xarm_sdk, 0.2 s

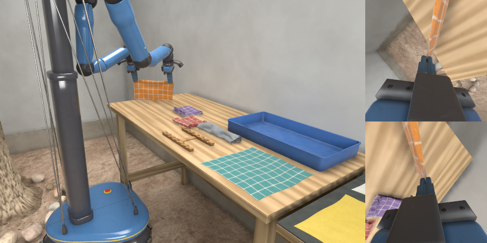R 565 157 153, 25 24 -94, 67 66 35, 3. L 391 331 151, 25 24 -94, -67 -66 -34, 3. Base. Camera -331 -1378 478, 52 79 -32, 84 -54 1
right.set_servo_cartesian([565.3, 157.1, 153.3, 159.7, 0.2, 134.7])
right.set_gripper_position(25)
left.set_servo_cartesian([390.9, 331.2, 151.1, -159.8, -0.3, -45.4])
left.set_gripper_position(25)
base.move(0.0, 0.0, 0.0)

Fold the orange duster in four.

right.set_servo_cartesian([563.7, 154.6, 147.6, 159.6, 0.2, 134.7])
right.set_gripper_position(50)
left.set_servo_cartesian([388.8, 329.2, 145.7, -159.8, -0.3, -45.4])
left.set_gripper_position(48)
base.move(0.0, -0.1, 0.0)
